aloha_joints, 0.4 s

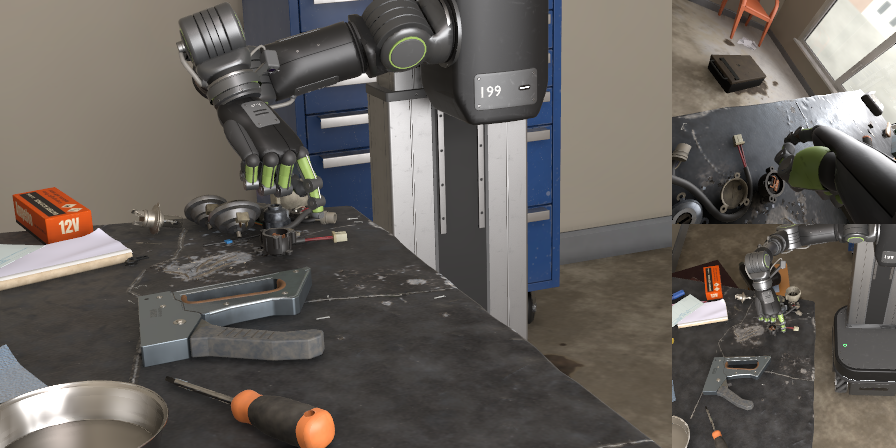R joints 149 107 55 92 -88 -87 -33, 400 -441 62, -11 -5 -99, 91 40 -12, 0, tips 33 71 88, 30 104 107, 6 47 62, -12 43 58, -27 43 54. Torso joints 573. Camera 1653 -757 429, -91 28 -30, 31 95 -5
[2.598, 1.868, 0.953, 1.611, -1.528, -1.518, -0.581, 0.00, 0.033, 0.071, 0.088, 0.030, 0.104, 0.107, 0.006, 0.047, 0.062, -0.012, 0.043, 0.058, -0.027, 0.043, 0.054, 0.573]

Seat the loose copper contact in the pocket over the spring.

[2.579, 2.008, 1.035, 1.826, -1.730, -1.531, -0.236, 0.00, 0.033, 0.071, 0.088, 0.031, 0.104, 0.107, 0.006, 0.047, 0.062, -0.012, 0.043, 0.058, -0.027, 0.043, 0.054, 0.573]
